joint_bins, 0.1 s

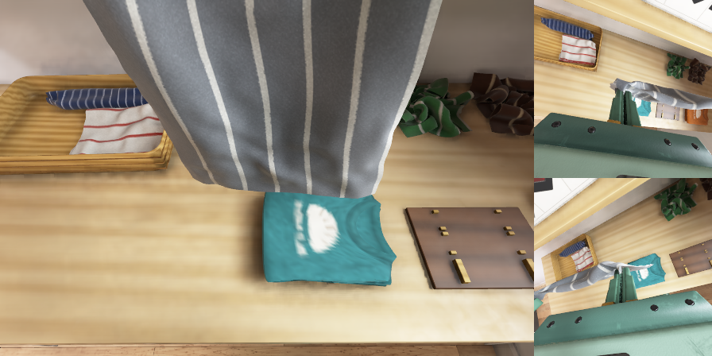R joints 156 35 -76 110 -107 124 -130, 384 -106 1254, 53 13 -84, -11 -97 -21, 2. L joints 153 38 -72 112 161 -129 129, 387 129 1253, 53 -13 -84, -3 -99 14, 2. Torso joints 214. Base. Head 0 54. Camera 196 0 1236, 58 0 -81, 0 -100 0

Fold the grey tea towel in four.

128 127 128 127 128 128 128 0 128 129 128 129 128 128 128 12 128 125 148 128 128 128
